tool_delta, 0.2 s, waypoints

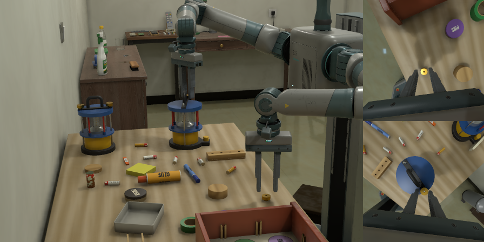R 11 501 1975, 0 100 0, -68 0 74, 32. L 234 640 1398, 0 100 0, -100 0 9, 36. Base. Camera 688, -1 30 96, 100 3 0

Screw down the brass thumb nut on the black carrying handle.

R502506501500500428500 L500500500500500500500 B500500500
